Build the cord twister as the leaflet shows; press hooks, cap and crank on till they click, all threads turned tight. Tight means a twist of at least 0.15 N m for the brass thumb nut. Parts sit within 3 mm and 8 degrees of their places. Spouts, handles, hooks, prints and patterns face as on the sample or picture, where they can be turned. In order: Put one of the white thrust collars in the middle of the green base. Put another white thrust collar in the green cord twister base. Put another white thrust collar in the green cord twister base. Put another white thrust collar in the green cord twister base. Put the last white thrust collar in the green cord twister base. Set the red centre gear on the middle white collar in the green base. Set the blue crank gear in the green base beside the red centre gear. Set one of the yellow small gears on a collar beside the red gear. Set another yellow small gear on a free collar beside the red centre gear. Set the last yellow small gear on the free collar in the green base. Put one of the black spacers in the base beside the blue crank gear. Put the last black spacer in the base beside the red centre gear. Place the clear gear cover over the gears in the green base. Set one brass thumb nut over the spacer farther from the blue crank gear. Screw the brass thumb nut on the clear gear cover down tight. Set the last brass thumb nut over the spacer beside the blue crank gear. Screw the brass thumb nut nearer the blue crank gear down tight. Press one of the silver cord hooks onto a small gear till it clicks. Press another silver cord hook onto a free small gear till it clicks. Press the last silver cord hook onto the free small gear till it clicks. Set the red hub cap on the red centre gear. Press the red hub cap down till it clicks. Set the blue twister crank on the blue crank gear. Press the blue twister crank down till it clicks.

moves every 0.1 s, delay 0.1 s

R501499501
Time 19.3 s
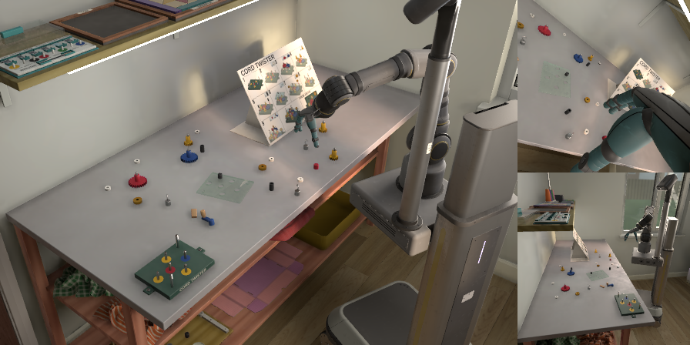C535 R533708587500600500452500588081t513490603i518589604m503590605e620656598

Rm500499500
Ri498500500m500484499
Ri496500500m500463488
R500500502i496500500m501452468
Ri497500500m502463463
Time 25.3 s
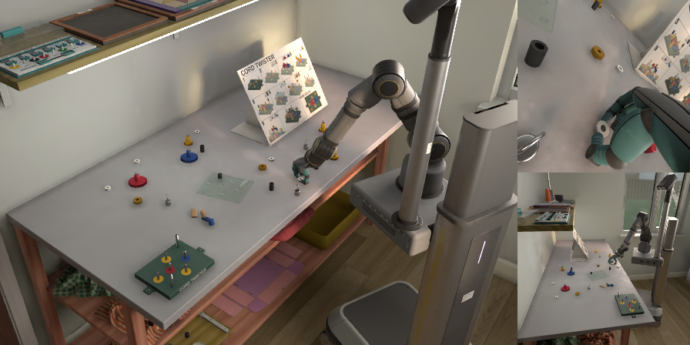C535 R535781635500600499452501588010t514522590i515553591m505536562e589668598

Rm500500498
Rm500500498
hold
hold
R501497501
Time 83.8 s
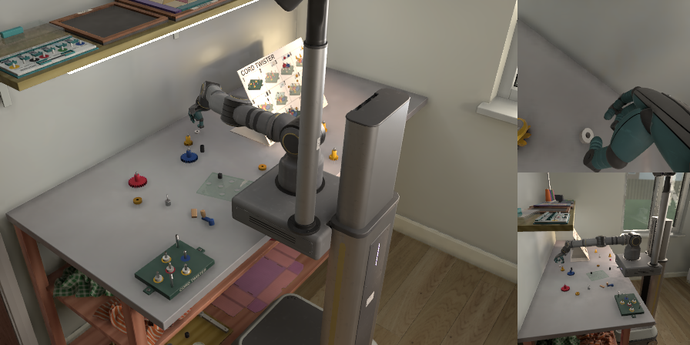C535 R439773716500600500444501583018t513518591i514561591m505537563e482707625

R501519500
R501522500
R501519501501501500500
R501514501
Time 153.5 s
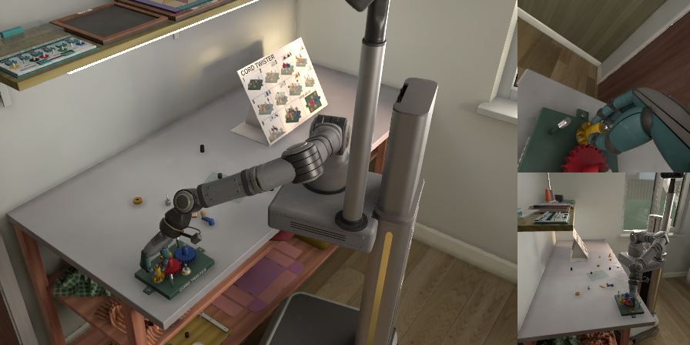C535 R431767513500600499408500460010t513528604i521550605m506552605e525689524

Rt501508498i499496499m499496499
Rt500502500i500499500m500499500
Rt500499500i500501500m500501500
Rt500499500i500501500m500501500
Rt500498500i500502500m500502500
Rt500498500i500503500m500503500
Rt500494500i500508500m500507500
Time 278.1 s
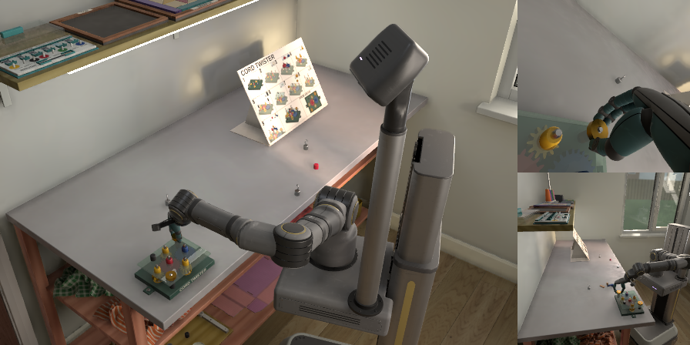C535 R440766545499600500473499596020t508523604i521554605m506556605e516715479

hold
hold
R503499503499507499500t513531486
R503499503499512499500
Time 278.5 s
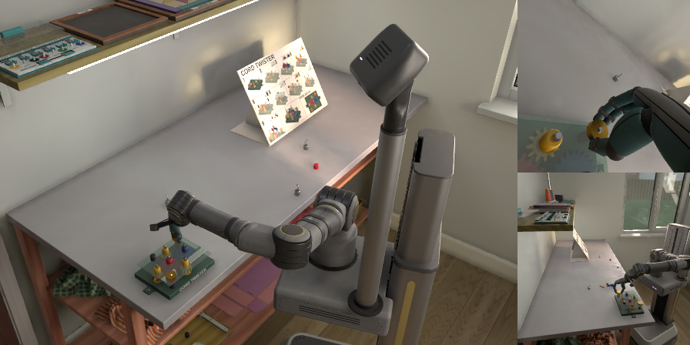C535 R440766545499600500475499597020t509523604i521554605m506556605e516716479

R503499503500517499500
R504499503500518498500
R504499503500514498500
Rt514531486i497484494m498483493
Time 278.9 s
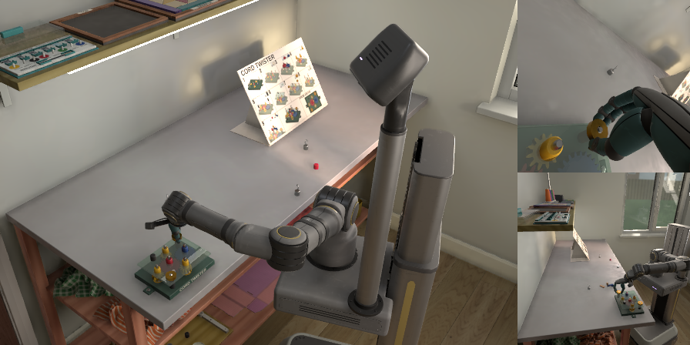C535 R440766545499600500490500600020t509523604i521554605m506556605e513718480

R504499503500504499500
hold
Rt515532485m499484493
hold
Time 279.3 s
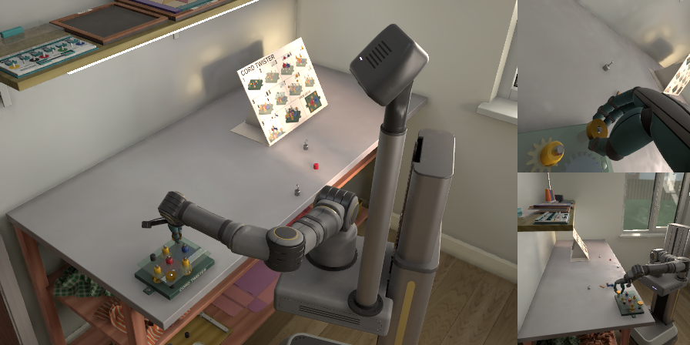C535 R440766545499600500494500600020t509523604i522554605m506555605e513719480

Rt509517495i497492497m499492497
Rt499500500i499500500m499500500
Rt500499500i500501500m500501500
R503499502t500499500i500502500m500502500
Rt500499500i500502500m500503500
Rt500499500i500502500m500503500
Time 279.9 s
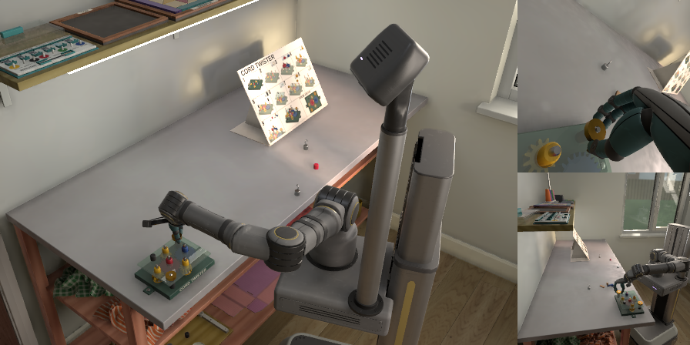C535 R441765545500600500496500600025t509519604i522557605m505557605e513719480

Rt502493500i500508500m500508500
Rt503492500i499510500m500508500
hold
Rt502497500i498504500
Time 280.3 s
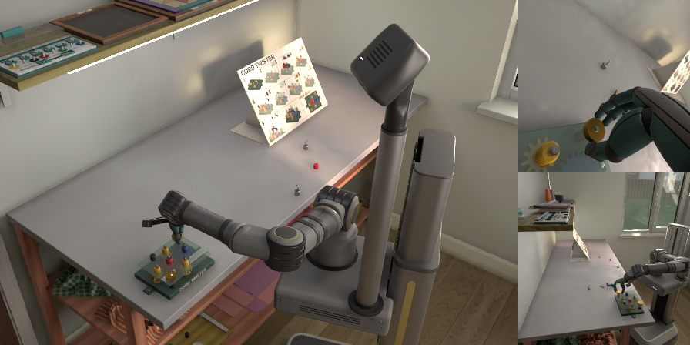C535 R441765545500600500496500600040t511513604i521566605m505565606e513719480

hold
hold
R500496501
R500489501e501498500
R500483501e500497501
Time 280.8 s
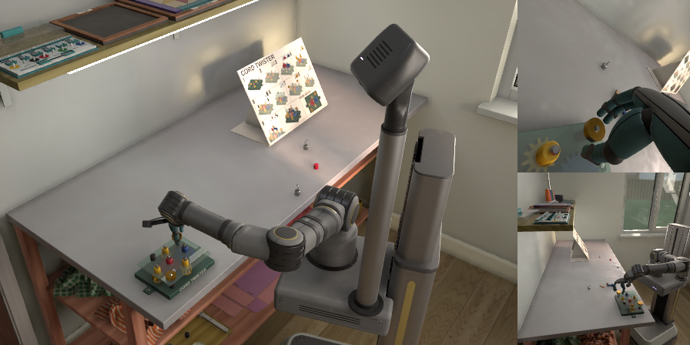C535 R441765545500600500496500600042t512512604i520567605m505566606e513718480

R500480501
R500482501
hold
hold
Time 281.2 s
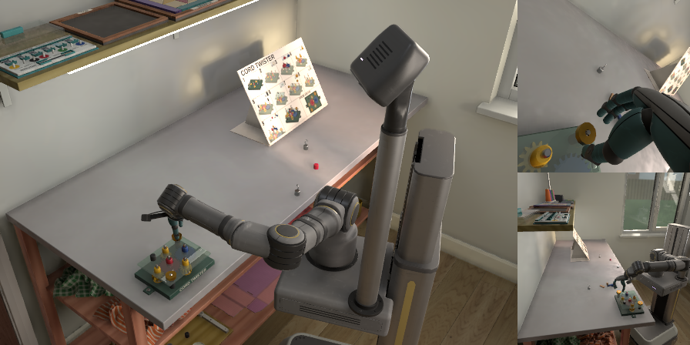C535 R441759545500600500496500600042t512512604i520567605m505566606e513717481

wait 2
Ri500501500
Rt501495501i499507501m500491496
Rt500487501i496515501m499478483
Rt500481499i495519499m500473467
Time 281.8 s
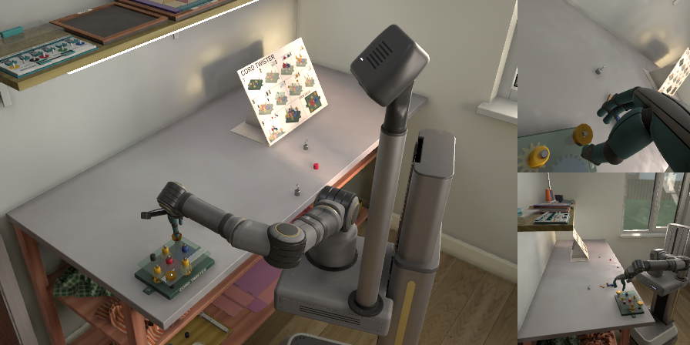C535 R441758545500600500496500600044t512509605i519571606m505561603e513717481

Rt500483498i494515497m501480463
Rm501491474
hold
Rm500500496
